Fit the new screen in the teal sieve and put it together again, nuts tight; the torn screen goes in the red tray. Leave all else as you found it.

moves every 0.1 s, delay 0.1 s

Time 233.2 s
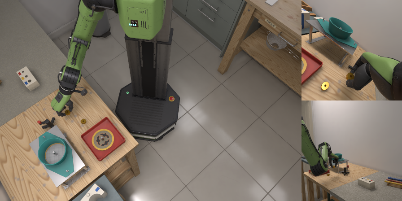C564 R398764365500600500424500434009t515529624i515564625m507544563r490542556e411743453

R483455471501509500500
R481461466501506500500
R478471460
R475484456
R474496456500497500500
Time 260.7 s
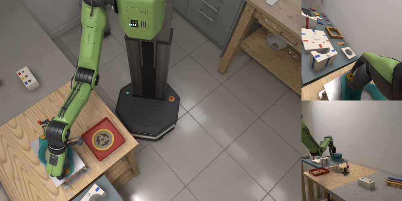C564 R411754296500600500467500406015t515527625i515568626m507545563r490543556e430725389

Rt500484500i500515500m500498508r500499506
Rm500499507r500499506
Rm500500504r500499505
Rm500500503r500499504
hold
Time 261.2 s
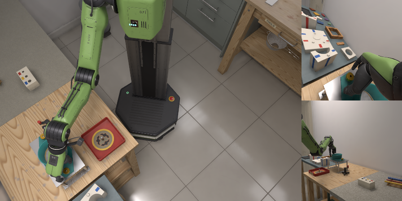C564 R411754296500600500467500406039t515510625i515584626m507544573r490541564e430725389

R498501493
R494501482
R495501477500499500500
R503500481500497500500
R507500485499496500500
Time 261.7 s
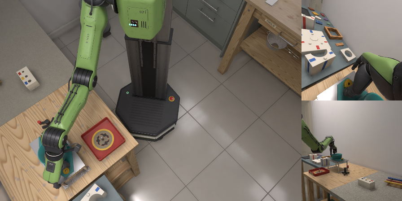C564 R410755289500600501468501405045t514503624i515584626m507543574r490540566e430720384

R504500483t502509500
R495499482499500500500t502512500
R484499486499502500500t500515500
R476500496499504501500t496515500
R475501509500506500500t493509500
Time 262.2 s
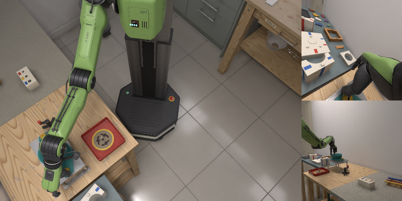C564 R409755282500600500469500405037t520512624i515584626m507543574r490540566e430712378

R486501517500505500500t496501500
R500500520t499496500
R512500515500499500500t500494500
R518500506500497500500t501495500
R519500497500495500500t502496501
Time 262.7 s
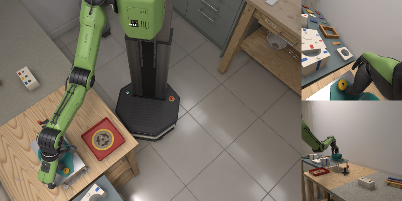C564 R406755290500600500465500406036t512512624i515584626m507543574r490540566e427719384

R517500492500495500500t505498501
R513499487500496500500t508501501
R508499481t510505501
R497499480t510510501
R484499485500503500500t505514501
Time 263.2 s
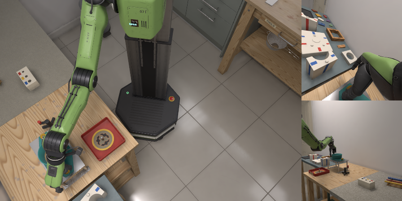C564 R412755285500600500471500404049t518500624i515584626m507543574r490540566e431716381

R476500496500505500500t500513500
R475500509500506500500t496509500
R484500517499505500500t495502500
R499500520t495497500
R512500515500499500500t496495500
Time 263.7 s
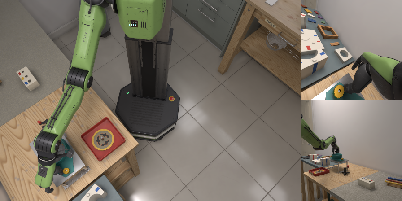C564 R403755287500600500463500407034t518515625i515584626m507543574r490540566e427714380

R518501506501496500500t498495500
R519501498500495500500t501493500
R518500492500495500500t505494500
R513500487500496500500t509498500
R507499481t510503501
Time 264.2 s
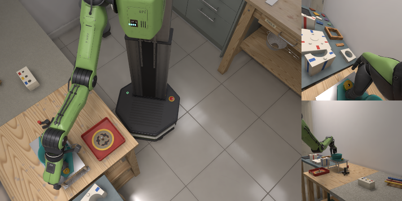C564 R410756289500600500470500405046t508502623i515584626m507543574r490540566e430719383

R496498480t509508501
R484499484499503500500t504511500
R476500496500505500500t499512500
R474500509500506500500t496510500
R483500517500505500500t493504500
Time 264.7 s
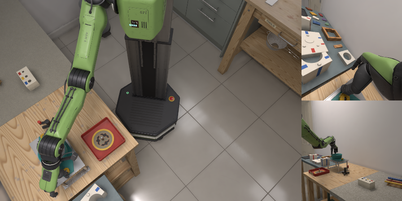C564 R406755283500600500467500406036t524513624i515584626m507543574r490540566e429711378

R497501521t493499500
R511499515500499500500t495496500
R519500506500496500500t497494500
R520500497500495500500t499494501
R518500492500495500500t504494501
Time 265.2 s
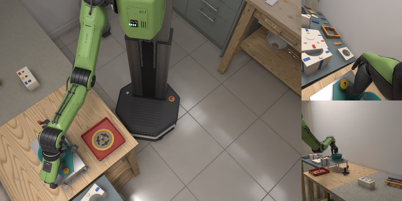C564 R407755290500600500466500406037t508512623i515584626m507543574r490540566e428719384

R512500487500496500500t508498501
R507499481t510503501
R497499480t510509501
R484499484499502500500t506514501
R475500495499505500500t501514501
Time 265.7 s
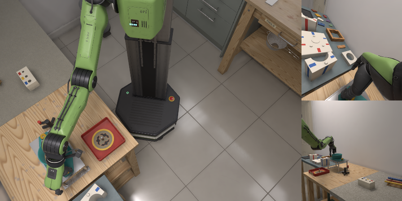C564 R411755284500600501471501404047t521502624i515584626m507543574r490540566e431714379

R473500508499506500500t496511500
R483501517500505500500t493504500
R497501522t492499499
R511499516500499500500t496495500
R518500506500496500500t498495500
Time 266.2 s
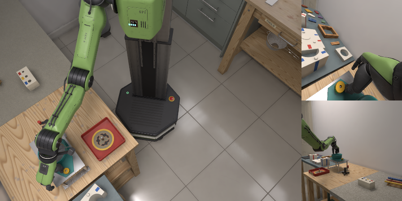C564 R404756289500600500464500407033t516515624i515584626m507543574r490540566e427717382

R517500498500496500500t500494500
Rt504496500
Rt507499501
R502499498500500500500t508501501
Rt508503501
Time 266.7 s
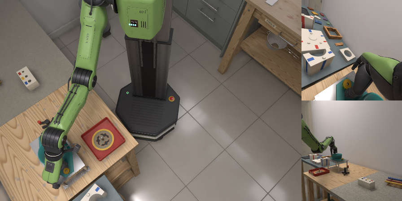C564 R409756290500600500468500405043t511505624i515584626m507543574r490540566e429720384

Rt508505500
R499500499t507506500
Rt506507500
R499499498t504508500
Rt504509500
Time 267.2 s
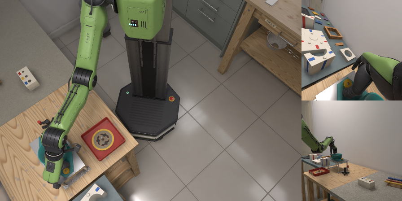C564 R409756290500600500468500405044t516505624i515584626m507543574r490540566e429720384

Rt503509500
R503499495500499500500t503510500
R508499490500497500500t502511500
R508499485499497500500
R503498480499498500500t502513500
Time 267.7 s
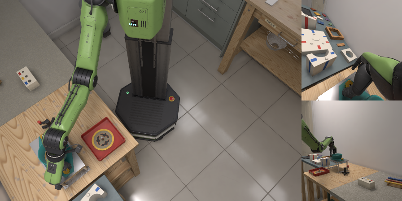C564 R412756289500600501470501404043t518505624i515584626m507543574r490540566e430719383

R492499482500500500500t499512500
R482499487500503500500t497509500
R478500498499505500500t496498500
R479499509499506500500t497494500
R488500517t498493500
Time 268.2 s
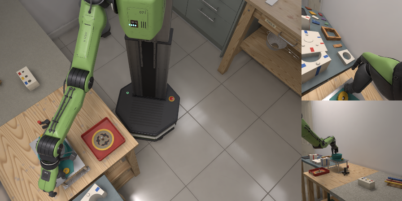C564 R405756283500600500467500406033t516516624i515584626m507543574r490540566e428711378

R500500520500502500500t499495500
R511500515500499500500
R517500506500496500500
R519500497500495500500t502498500
R518500491500495500500
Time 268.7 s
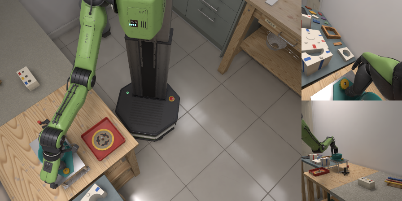C564 R407756290500600500467500406040t510509624i515584626m507543574r490540566e428720384

R512500486500496500500t508501501
R505499481t509506501
R495499481t508511501
R483499485500503500500t503514501
R476500496500505500500t498513500
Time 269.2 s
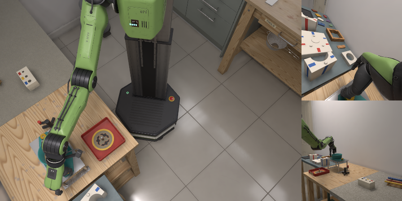C564 R411756283500600500471500404044t522504624i515584626m507543574r490540566e431714379

R475500509500507500500t495509500
R487500517t495501500
R502500519t495496500
R512499513499499500500t497495500
R514500506500498500500t499495500
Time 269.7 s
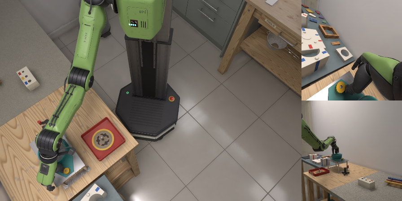C564 R405756289500600500465500407034t514515624i515584626m507543574r490540566e427717382

R513501501500497500500t502493500
R513500498500497500500t505494500
R513500495500497500500t508496500
R512499492500497500500t509500501
R512499494500497500500t509504501
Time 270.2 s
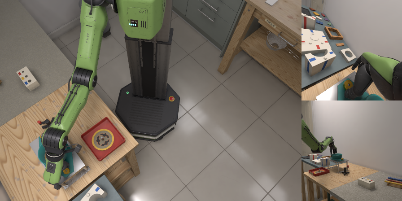C564 R411756289500600500470500405046t511503624i515584626m507543574r490540566e430720384

R512499500500497500500t507507501
R504500510500500500500t501505500
R491500519500504500500t497502500
R477500513500507500500
R466500496500508500500
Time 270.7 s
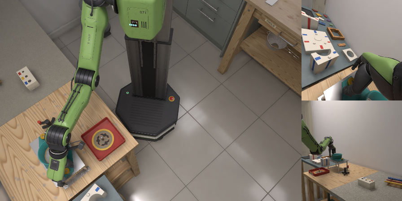C564 R411756293500600500469500405040t517509625i515584626m507543574r490540566e431723386

R473500485500506500500t499500500
R492501486500501500500
R507500494500498500500
R512498502500497500500
R512499504500497500500
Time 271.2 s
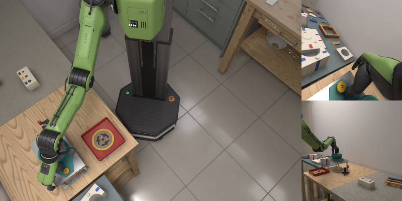C564 R405756289500600500465500406039t513510624i515584626m507543574r490540566e427718383

R513500502500497500500
R513500498500497500500t506498500
R514500495500497500500t508499500
R512499492500497500500t510502501
R510499489499498500500t510506501
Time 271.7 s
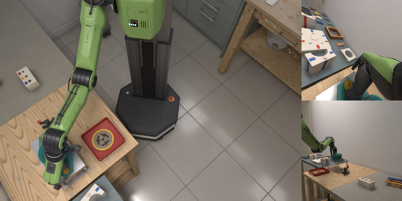C564 R410756289500600501470500405046t511502624i515584626m507543574r490540566e430719383

R510499491499498500500t508510501
R511500499500497500500t503511500
R510500503t499505500
R506500504500499500500t496499500
Rt496498500
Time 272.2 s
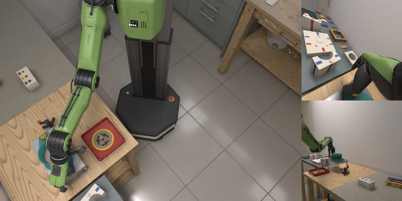C564 R416756287500600500474500403037t519512624i515584626m507543574r490540566e432719382

Rt497498500
hold
R494500508500502500500
R486499523500506500500
R475499520500509500500
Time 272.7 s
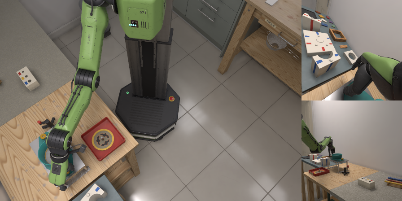C564 R414756290500600500472500404039t515510624i515584626m507543574r490540566e432720383

R467499501500509500500
R475499487
R494501488501500500500
R509501495500497500500
R513499500499497500500
